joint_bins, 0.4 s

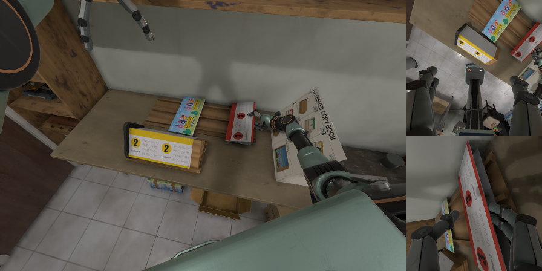R joints 20 33 50 81 -39 99, 650 -489 82, 78 21 -59, -47 -42 -77, 53, tips 0 -35 145, 12 34 147, -12 35 147. L joints 114 -18 2 8 -115 110, 623 40 588, 0 0 -100, 0 -100 0, 126, tips 0 75 145, 12 -74 147, -12 -74 147. Torso joints 857. Base. Camera 127 -25 771, 58 -19 -79, -31 -95 0

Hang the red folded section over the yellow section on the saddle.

123 134 138 163 124 126 59 128 138 128 128 118 128 128 118 128 127 128 130 128 127 128 255 128 128 128 128 128 128 128 128 128 128 128 128 128
